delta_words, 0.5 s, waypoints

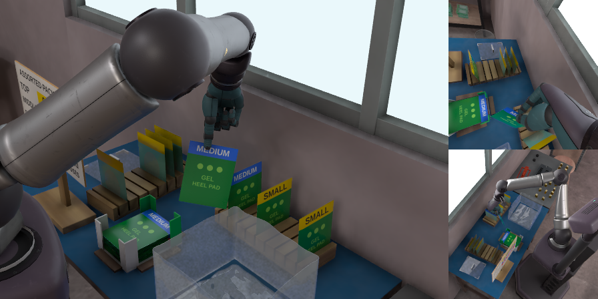R -28 497 952, -16 93 -32, 3 33 94, 0, tips 15 37 125, 17 51 125, 6 44 64, -10 42 58, -22 41 52. Base. Camera 707, 0 48 88, 100 -1 0

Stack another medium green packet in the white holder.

R left 84 up 3 away 3 tipnear 10 cw 24 tipleft 1t502510497i500498499m500500500r500501499l500500500
